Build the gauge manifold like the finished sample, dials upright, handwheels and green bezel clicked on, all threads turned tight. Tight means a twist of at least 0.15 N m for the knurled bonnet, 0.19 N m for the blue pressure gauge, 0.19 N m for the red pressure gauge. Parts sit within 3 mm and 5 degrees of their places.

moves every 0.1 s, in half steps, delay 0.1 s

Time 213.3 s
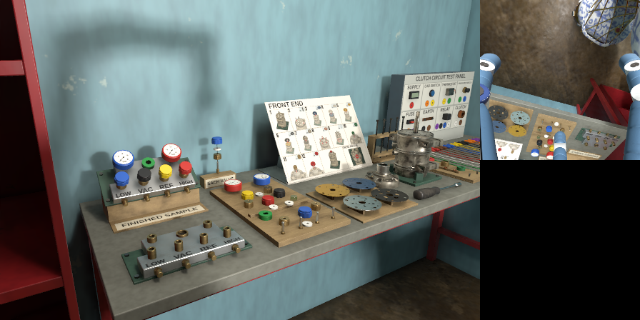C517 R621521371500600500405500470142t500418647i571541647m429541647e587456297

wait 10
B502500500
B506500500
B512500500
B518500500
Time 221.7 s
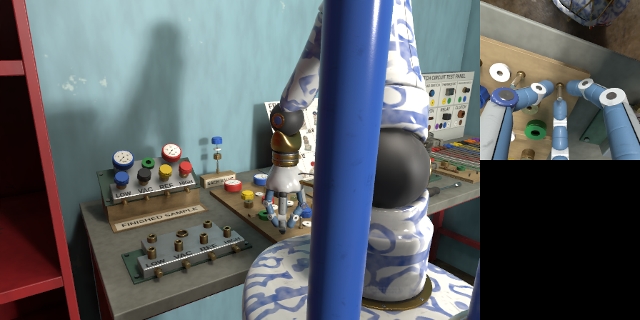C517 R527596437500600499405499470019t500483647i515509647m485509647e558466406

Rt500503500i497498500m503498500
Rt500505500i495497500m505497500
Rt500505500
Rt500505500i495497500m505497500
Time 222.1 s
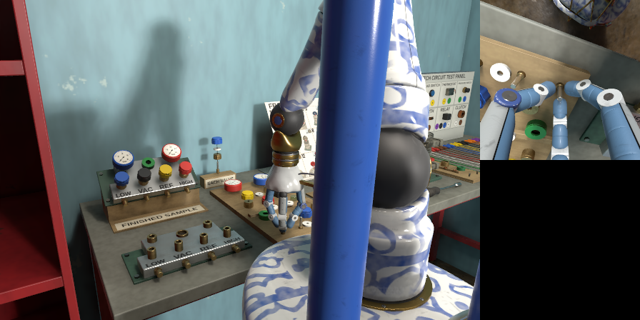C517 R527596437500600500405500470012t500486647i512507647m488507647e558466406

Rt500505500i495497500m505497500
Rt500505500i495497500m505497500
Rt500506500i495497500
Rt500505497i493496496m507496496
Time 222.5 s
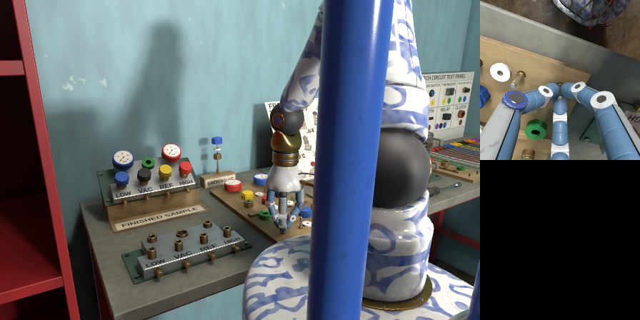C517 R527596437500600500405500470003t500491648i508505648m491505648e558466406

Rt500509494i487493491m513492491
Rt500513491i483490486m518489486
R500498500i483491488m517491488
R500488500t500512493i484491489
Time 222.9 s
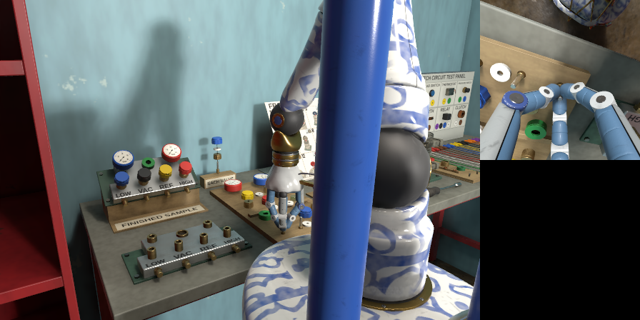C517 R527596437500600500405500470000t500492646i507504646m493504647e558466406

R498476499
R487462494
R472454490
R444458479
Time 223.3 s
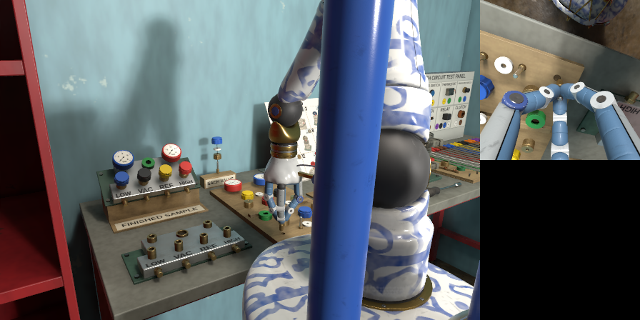C517 R525590436500600500405500470000t500492646i507504646m493504647e558463401

R418468467
R403472461500500500500
R403476461
R403478459
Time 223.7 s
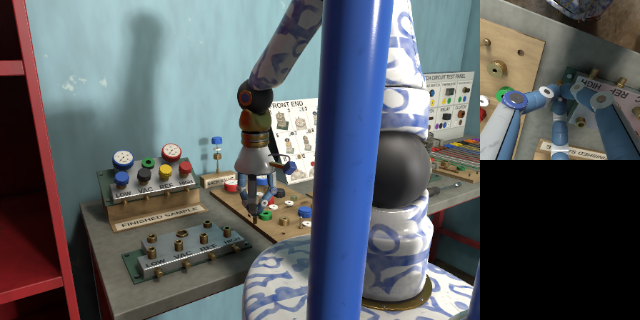C517 R507583429500600500405500470000t500492646i507504646m493504647e551460396

R403482461
R403484461
R401484461
R399488460
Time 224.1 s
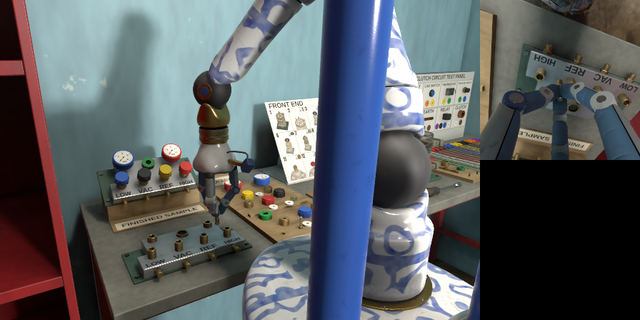C517 R486579420500600500405500470000t500492646i507504646m493504647e543461397

R401492461e451522528
R407496462
R414498464
R429502471
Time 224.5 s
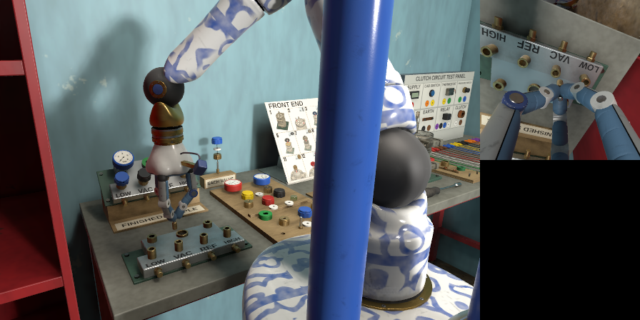C517 R465577412500600500405500470000t500492646i507504646m493504647e531466402

R448504478
R472502488
hold
hold
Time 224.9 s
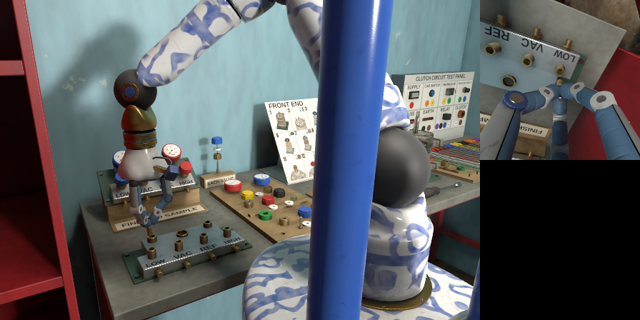C517 R456578408500600500405500470000t500492646i507504646m493504647e523470404

hold
R502514499
R503528497i483492489
R501530498
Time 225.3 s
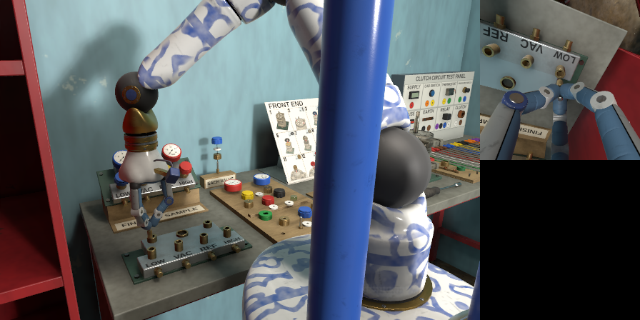C517 R456580408500600500405500470000t500492646i507504646m493504647e523470404

R501526498
R501518498
R500512500
R499508502
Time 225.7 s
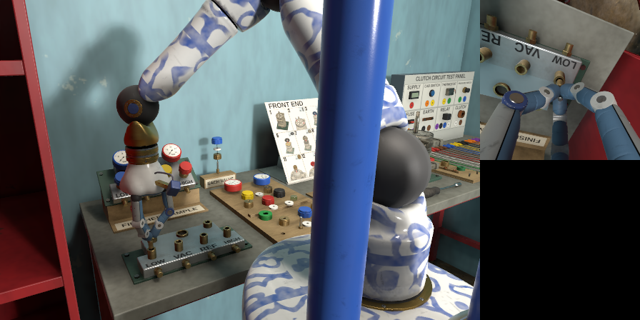C517 R456585407500600500405500470000t500492646i507504646m493504647e520472406

R500506500
hold
hold
hold
R500508500
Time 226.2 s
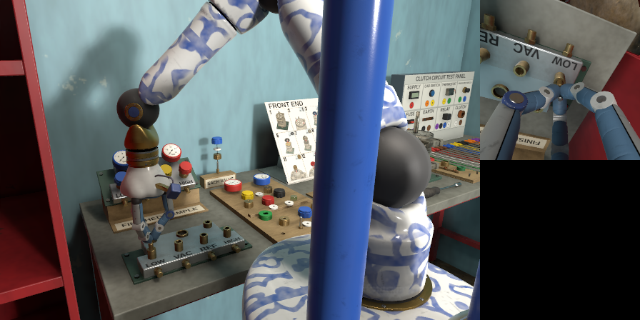C517 R456586407500600500405499470000t500492646i507504646m493504647e519473406

R502516501
R502518501
R502514501
R500510500
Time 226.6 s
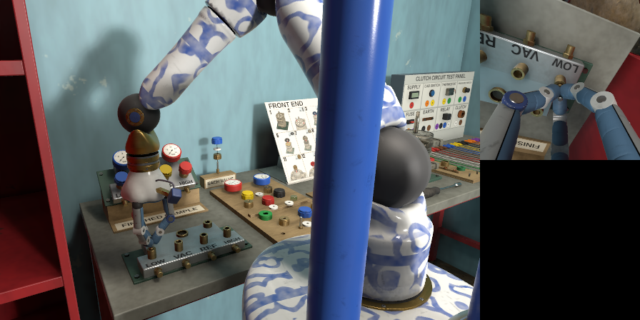C517 R456589408500600500405500470000t500492646i507504646m493504647e518474407

R500506500
hold
hold
Rt500506497i491496495m509496495
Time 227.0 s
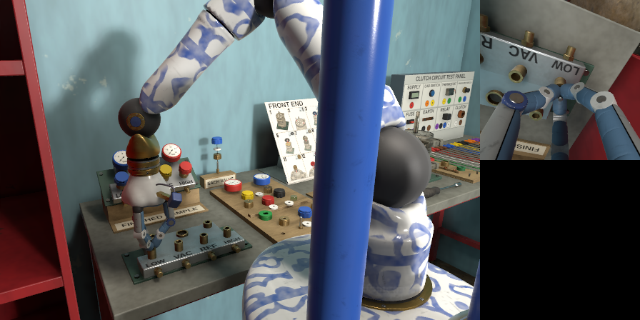C517 R456590408500600500405499470000t500492646i507504646m493504647e517474408

Rt500499500i499500500m501500500
Ri501500500m499500500
Rt500499500i501501500m499500500
Rt500498499i502501499m498501499
Rt500497499m498501499
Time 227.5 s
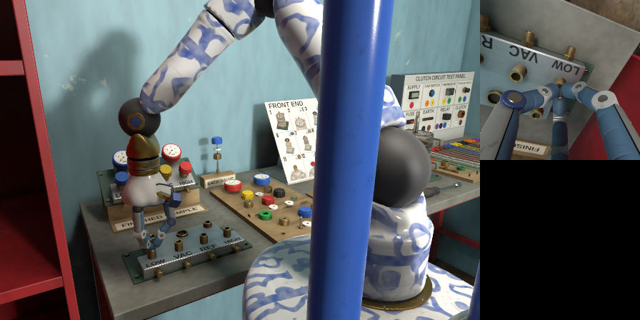C517 R456590408500600500405499470005t500490646i509505647m491505647e517474407

Rt500493500i506504500m493504500
Rm495503500
hold
Ri502501500
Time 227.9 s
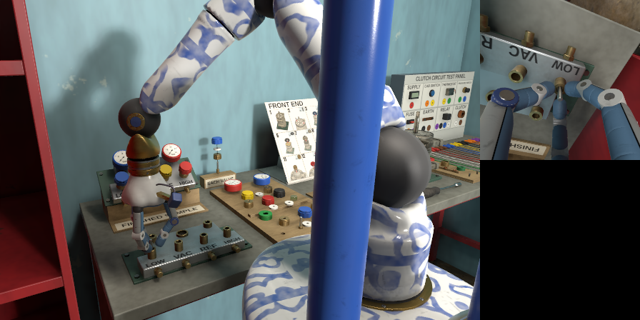C517 R456590408500600500405499470017t500484646i514508647m486508646e517474408

R500492500
R500480500
R511470505
R531462515501502498500
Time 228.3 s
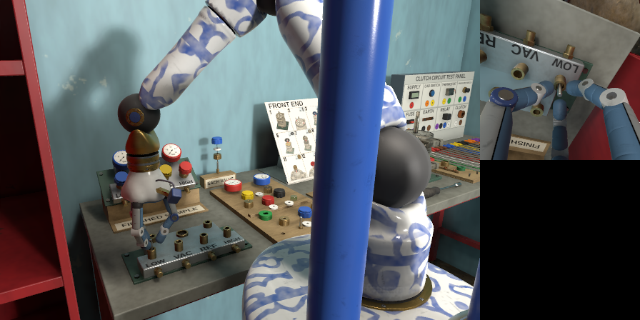C517 R456587408499600500405499470018t500483646i515509646m485508646e518474407

R557464526
R580472534500502500500
R591482539
R598492543
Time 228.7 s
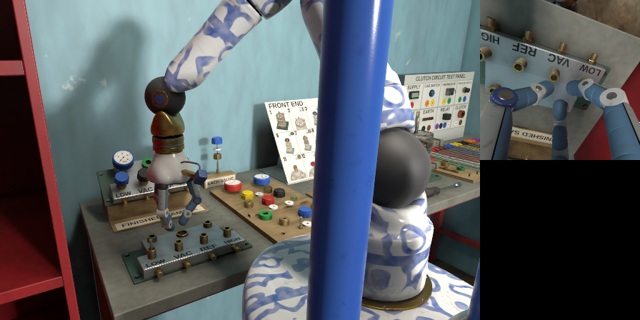C517 R470581414500600500404500471018t500483646i515509646m485508646e529467403

R598498543e562482484
R596500542501502498500
R598504543
R597506541500502500500
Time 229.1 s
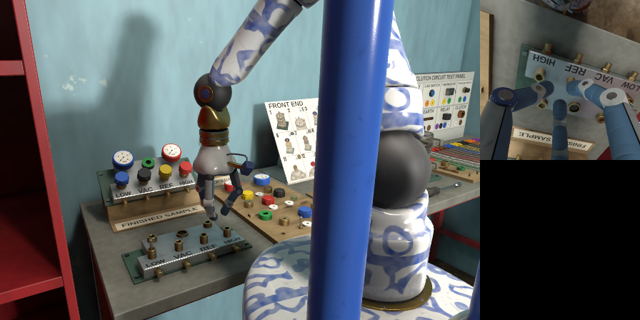C517 R491581423500600500404500472018t500483646i515509646m485508646e543462398

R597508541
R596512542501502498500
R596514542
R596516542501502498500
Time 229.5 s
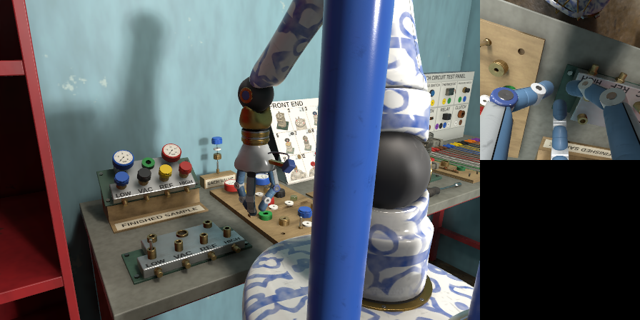C517 R512583432499600500404499473018t500483646i515509646m485508646e552460395

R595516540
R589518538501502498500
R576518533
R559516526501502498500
